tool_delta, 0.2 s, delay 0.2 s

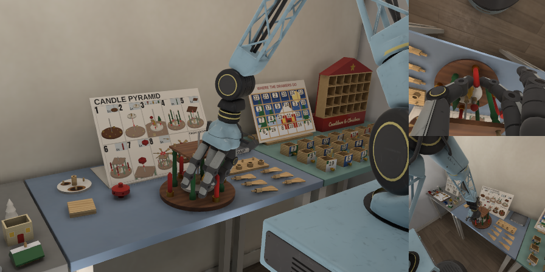R 49 442 1002, -13 99 5, -65 -5 -76, 8, tips 0 -18 175, 30 94 177, 0 13 178, -30 98 175. Camera 534, 1 30 95, 100 -3 0

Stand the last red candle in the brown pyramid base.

R501499510500499500492t500510496i500500500m500484493r500500500
